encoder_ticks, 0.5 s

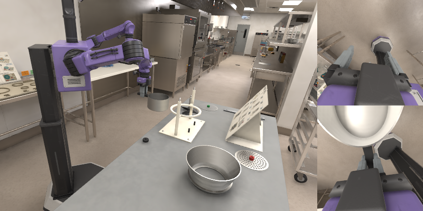R joints 112 35 62 109 79 84 -86, 455 -106 152, -1 0 -100, -78 -63 1, 21. L joints 111 69 94 100 43 147 155, 465 360 358, 0 0 -100, 0 -100 0, 94. Torso joints 790. Base. Camera 101 -1220 567, 36 85 -38, 93 -36 6
3319,2443,2755,3288,2949,3001,1072,21,3314,2832,3119,3184,2540,3716,3808,94,790,0,0,2048

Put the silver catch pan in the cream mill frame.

3245,2412,2722,3273,2893,2921,1126,0,3314,2833,3119,3186,2540,3716,3808,94,790,0,0,2048
